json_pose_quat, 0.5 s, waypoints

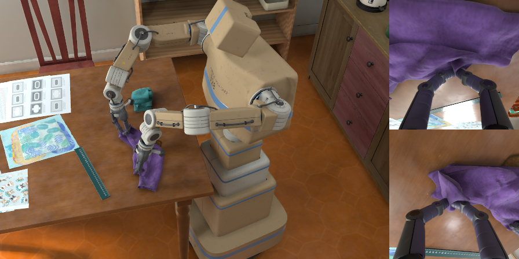R 482 -172 804, -5 12 -99, -40 91 13, 0, tips 0 -16 144, 0 0 145. L 495 33 792, 26 -13 -96, 41 91 -2, 0, tips 0 10 146, 0 -6 147. Base. Camera 811 1216 2265, -30 -63 -72, -90 43 1
{"right": {"position": [0.482, -0.172, 0.804], "rotation": [0.012, 0.206, -0.976, -0.064], "gripper": 0.000, "thumb": [0.000, -0.016, 0.144], "index": [0.000, 0.000, 0.145]}, "left": {"position": [0.495, 0.033, 0.792], "rotation": [0.141, 0.208, 0.967, -0.039], "gripper": 0.000, "thumb": [0.000, 0.010, 0.146], "index": [0.000, -0.006, 0.147]}, "base": [0.000, 0.000, 0.000]}

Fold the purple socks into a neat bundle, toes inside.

{"right": {"position": [0.456, -0.161, 0.882], "rotation": [-0.018, 0.213, -0.972, -0.100], "thumb": [0.000, 0.013, 0.129], "index": [0.000, -0.038, 0.113]}, "left": {"position": [0.470, 0.045, 0.876], "rotation": [0.062, 0.214, 0.971, -0.081], "thumb": [0.000, -0.023, 0.125], "index": [0.000, 0.038, 0.112]}}
